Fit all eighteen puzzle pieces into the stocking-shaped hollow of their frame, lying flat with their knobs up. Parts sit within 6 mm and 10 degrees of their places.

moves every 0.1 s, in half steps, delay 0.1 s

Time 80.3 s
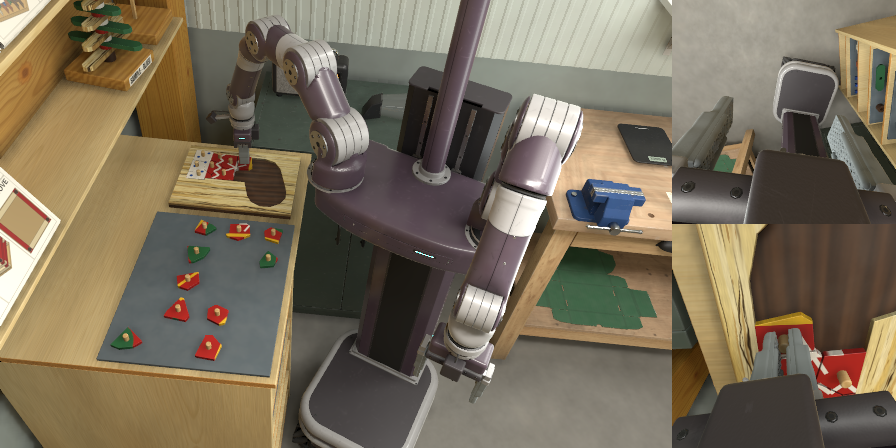C546 R454779575501600499508499400011e476661546 L568727371500600500411500545094e586618413

hold
R500498502502500502514
R498498502
R500500500
hold
R502496498
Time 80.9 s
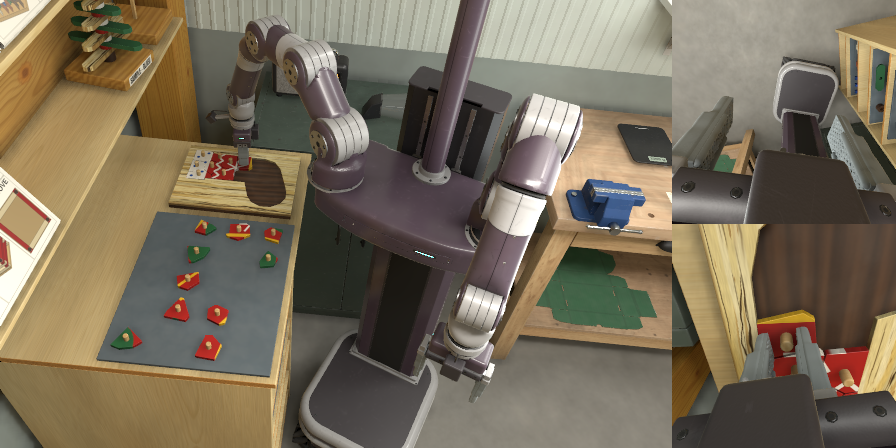C546 R453779575500600500508500400025e476661546 L568727371500600500411500545094e586618413

R504480498
R504464494
R503458478500494500500
R504460454500488500500
R506472422500480500500
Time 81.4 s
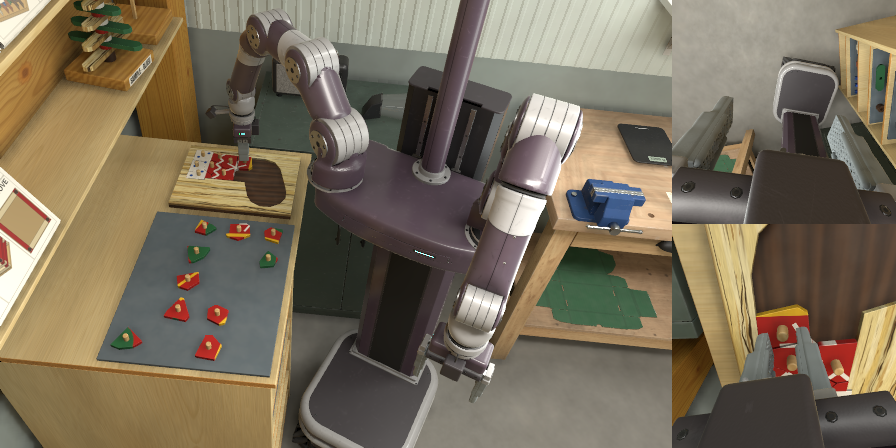C546 R454772572500600500511500401025e477652542 L568727371500600500411500545094e586618413

R507486394500472500500
R507496384500468498500
R507498382498466498500
R508500380498468500500
R507500382498468500500
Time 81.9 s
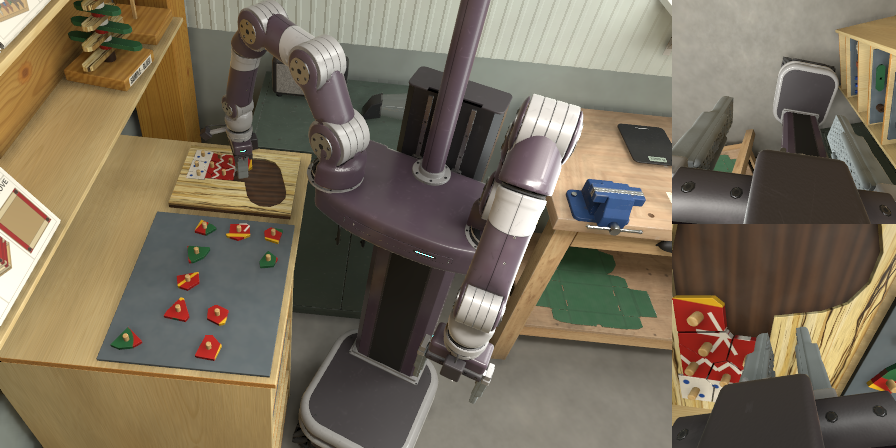C546 R455769544500600501537500407025e473644527 L568727371500600500411500545094e586618413

R509498382498468500500
R509498382498468500500
R509502394498470500500e489496429 Le500498500
R506504412498476500500e501504434 Le500498498
R505508434498482500500e506510448 Le500498498
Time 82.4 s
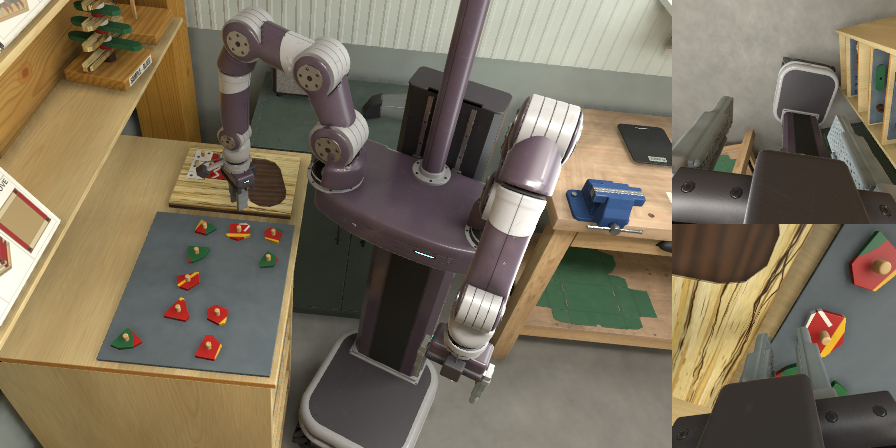C546 R458769514500600500562500421025e470642508 L568728371500600500411500545094e586618413

R502510456498488500500e508512464 Le500498498
R501506478e505510482
Re504504494
R500498500500500500500
hold
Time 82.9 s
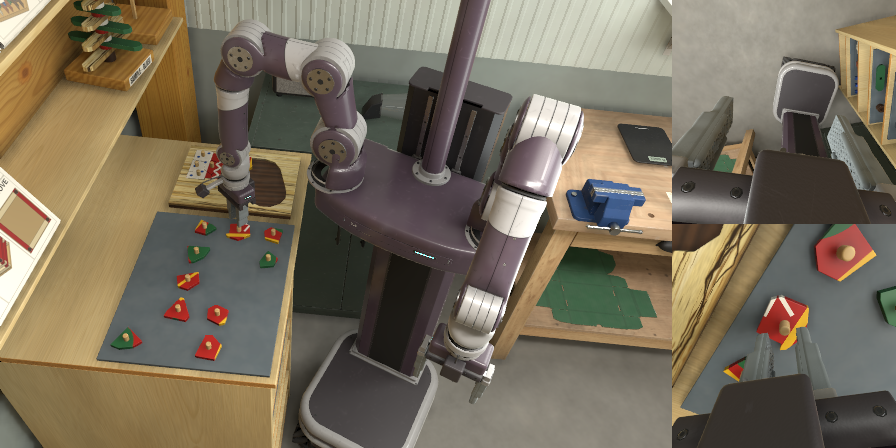C546 R458771506500600500567500426025e470644503 L568728371500600500411500545094e586618412

hold
hold
hold
hold
R504500502
hold
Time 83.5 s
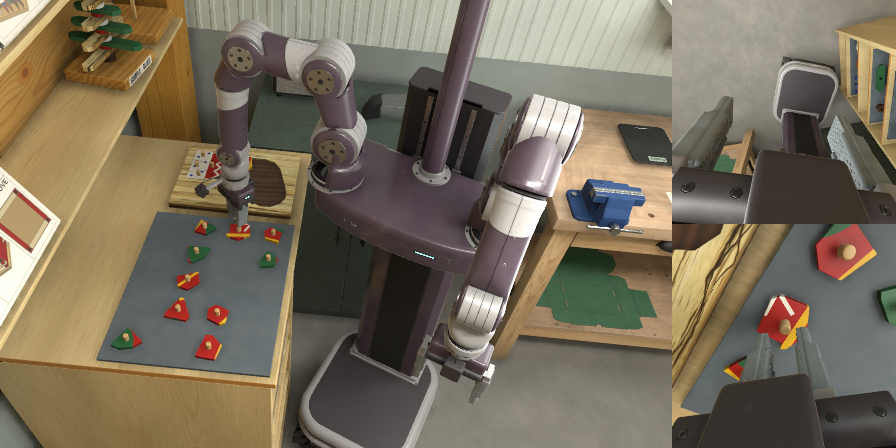C546 R458771506500600500567500426025e470644503 L568728371500600500411500545094e586618412

hold
hold
R502518500e504520498 Le500498500
R502538498e502538498 Le500496500
R502538498e500538498 Le500496500
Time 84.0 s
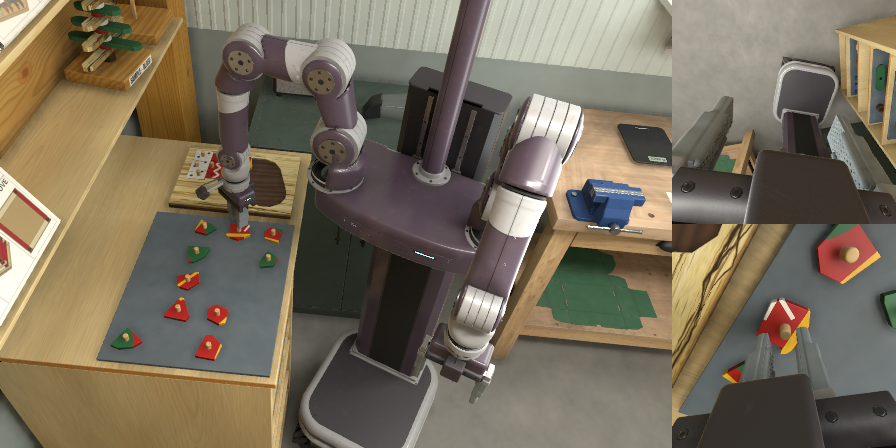C546 R458775506500600500567500426025e470648503 L568727371500600500411500545094e586617412

R500528500
R500514500
hold
hold
hold
hold
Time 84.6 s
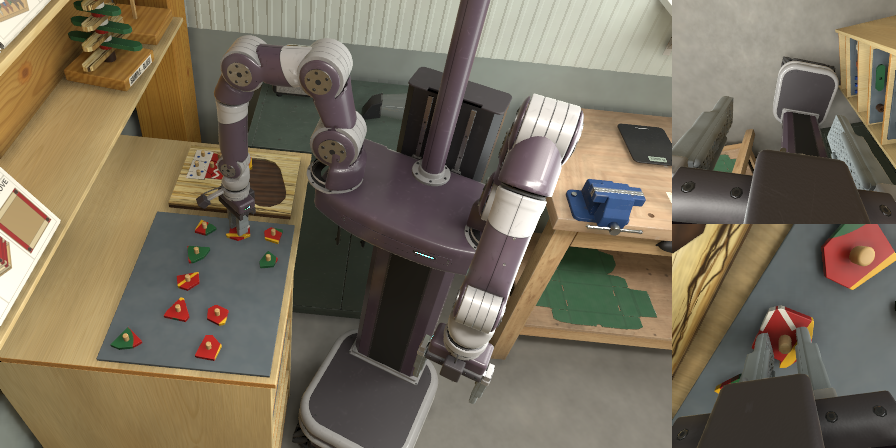C546 R458779505500600500567500426025e469652503 L568728371500600500411500545094e586617412

R502498502500500500475
hold
hold
R502500500
hold
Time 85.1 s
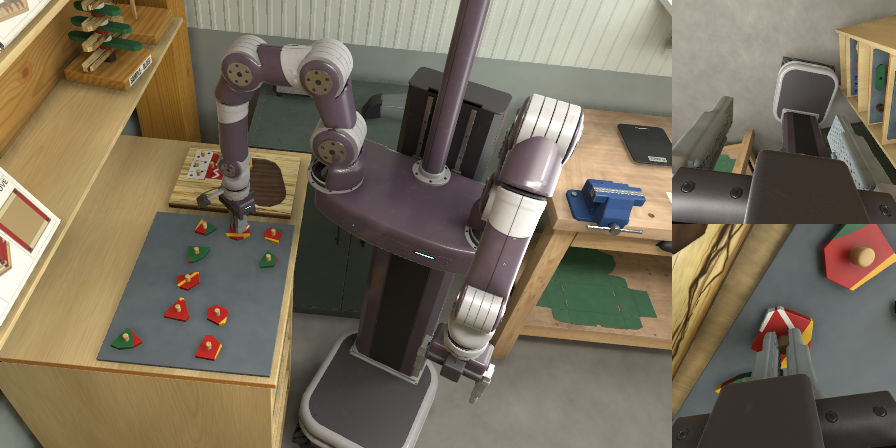C546 R458779506500600500567500426011e469652503 L568728371500600500411500545094e586617412

hold
R502478502
R502458506500496502500e528464497
R503452526500480500500e536462508
R502454550500462500500e531466523
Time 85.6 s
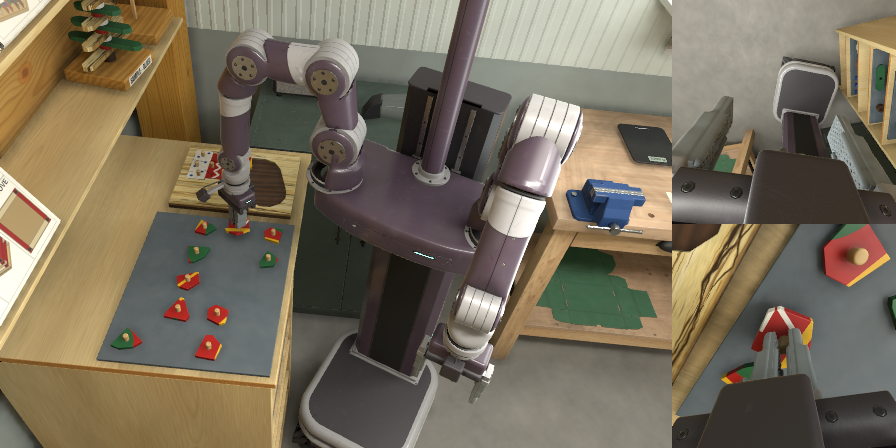C546 R458772508500600500572500431011e474646504 L567728371500600500411500545094e586617412

R498470584500438500500e520482547
R495488612502416498500
R494500622502408498500
R494500626504404500500
R496498626504406500500
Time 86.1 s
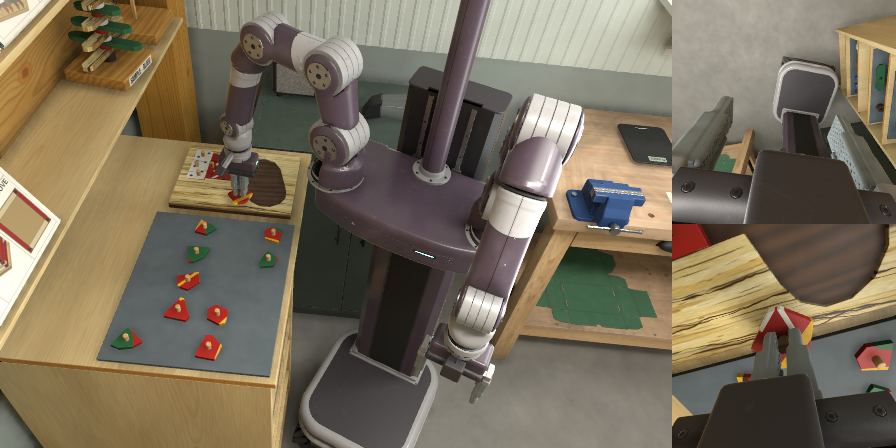C546 R456769536499600499600501499011e478646521 L567727371500600500411500545094e586617411

R496498622504408500500
R497504598504424500500
R499514574504444498500
R500528544502466498500
R499536522502482500500
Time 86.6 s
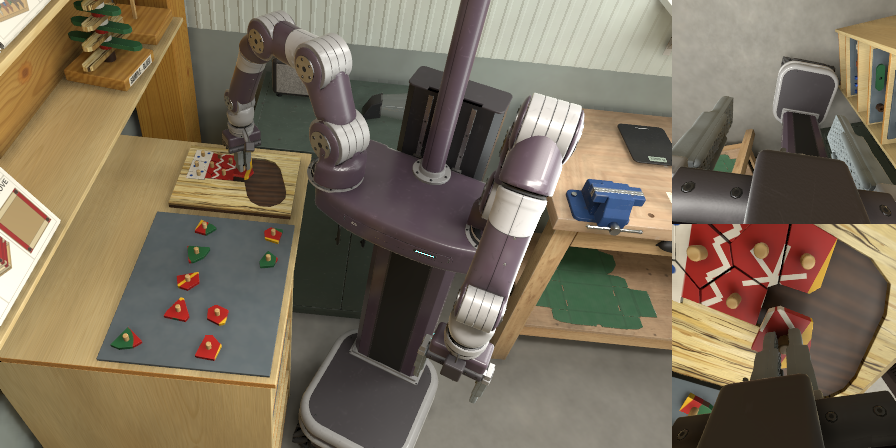C546 R455772559500600499582500557011e479653534 L568727371500600500411500545094e586617411

R502524508
hold
hold
hold
hold
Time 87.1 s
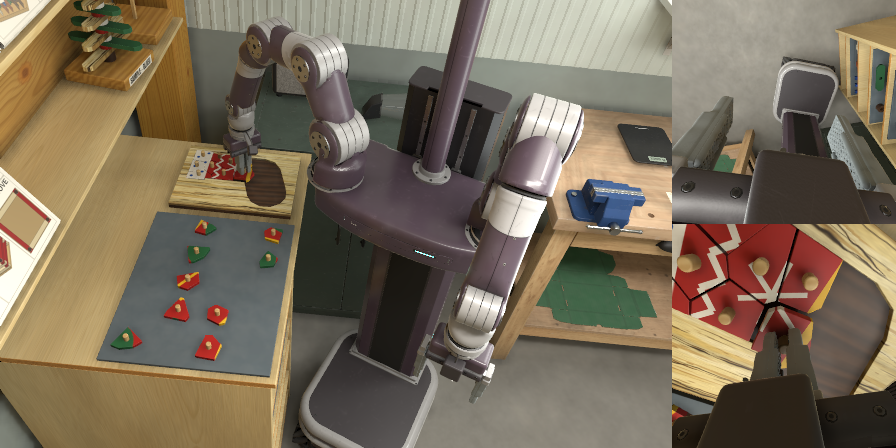C546 R455776560500600500581500559011e478656535 L568727371500600500411500545094e586617412

R500500500510500494500
R500500500519500489500
R500500498514500493500
R500502500
R502502500502500500500
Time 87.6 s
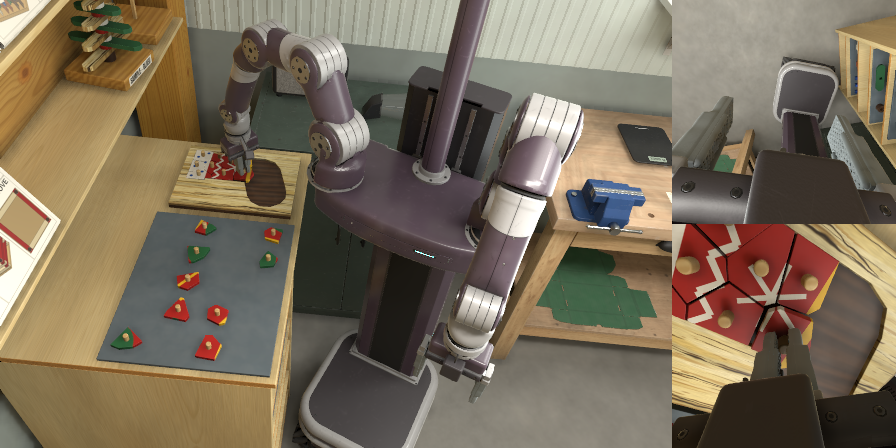C546 R455776560505599509580491559011e476657532 L567728371500600500411500545094e586617412

R502500500
R502500498
R504500496
R504500496494500502500
R504502498490500506500
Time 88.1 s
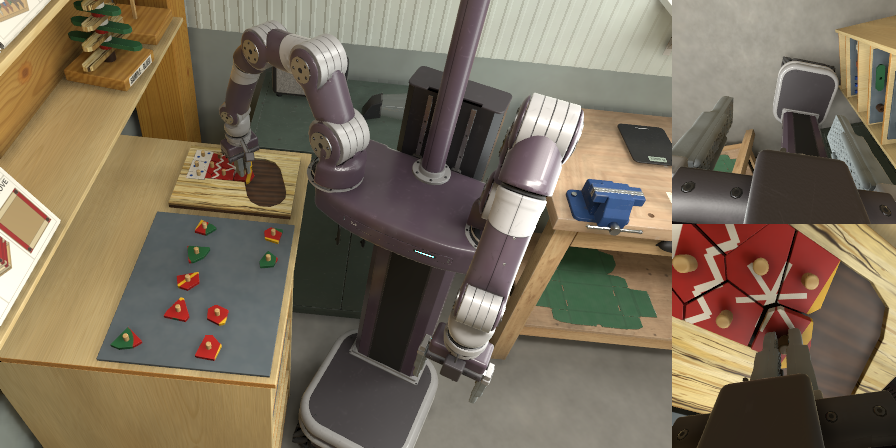C546 R455777560504600508581492559011e476657532 L568727371500600500411500545094e586617412

R504504500488500507500
R502504502488500507500
R498504502
R492502502498500502500
R494502500
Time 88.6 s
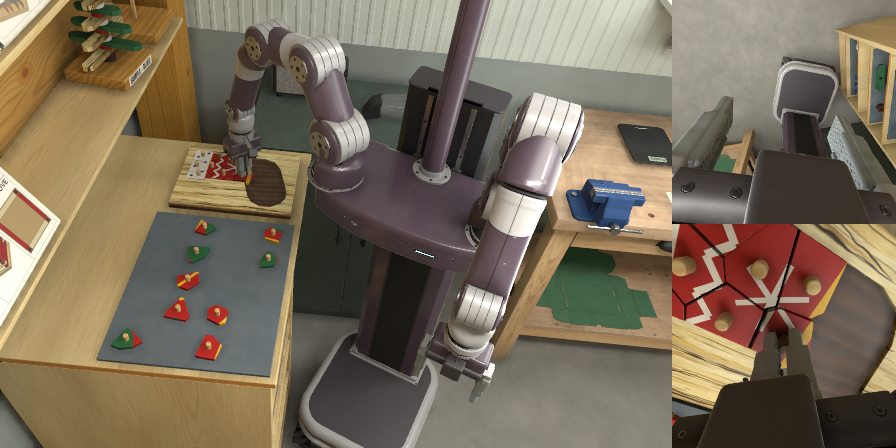C546 R454778560500600500581500559011e477658536 L568727371500600500411500545094e586617412

hold
R502500498
hold
hold
R502500498500500500514
hold
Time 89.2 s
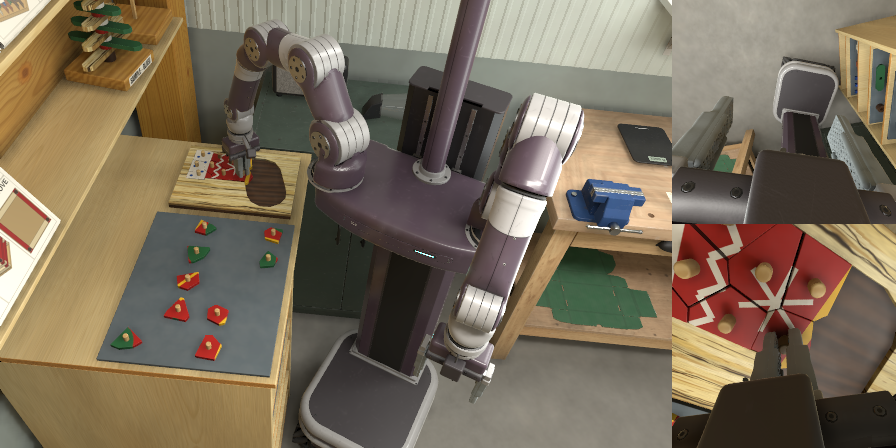C546 R454779560500600500581500559011e477658536 L568727371500600500411500545094e586617412

hold
hold
R502492500
R500472498
R498458490
R493456470
